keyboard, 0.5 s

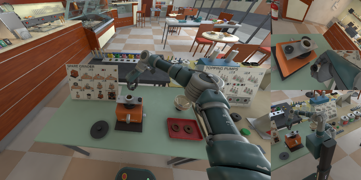R -20 446 450, -1 100 0, -91 -1 -42, 10, tips 16 30 124, 16 64 125, 7 45 62, -10 43 56, -22 41 51. Base. Head 6 46. Camera 637, 0 72 69, 100 0 0

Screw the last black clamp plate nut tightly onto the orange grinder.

> a36 r43 s40 q50 x10
